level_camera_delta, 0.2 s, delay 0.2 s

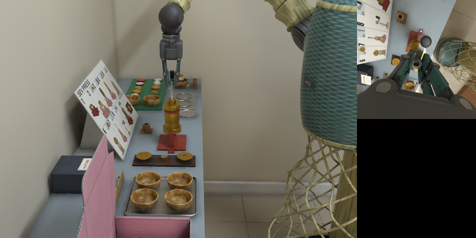R -29 472 1442, -1 100 0, 100 1 -3, 20. Base. Camera 735, 0 40 92, 100 1 0

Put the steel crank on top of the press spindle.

R501498500500500500492 B500500500
